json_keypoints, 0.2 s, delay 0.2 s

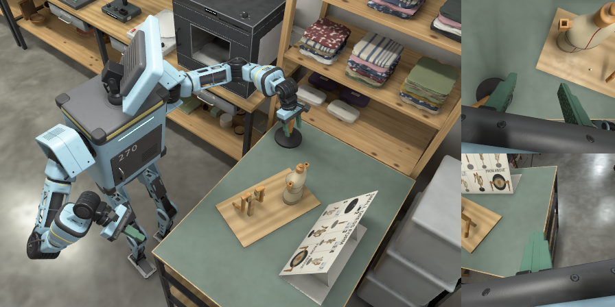R 425 -260 304, 74 34 -58, 41 -91 0, 0. L 493 527 278, 33 3 -94, -13 -99 -7, 62. Base. Camera 1035 -536 1534, -40 48 -78, 74 67 3
{"right": {"points": [335.9, -300.5, 373.9, 420.7, -251.2, 304.1, 428.9, -269.4, 304.1]}, "left": {"points": [454.2, 523.8, 391.1, 487.9, 486.5, 274.7, 498.9, 567.6, 280.8]}, "base": [0.0, 0.0, 0.000]}

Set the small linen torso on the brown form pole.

{"right": {"points": [336.1, -300.6, 373.8, 420.8, -251.1, 304.0, 429.1, -269.5, 304.0]}, "left": {"points": [486.6, 438.7, 397.2, 546.1, 408.7, 289.2, 536.3, 490.0, 292.4]}, "base": [0.0, 0.1, 0.000]}
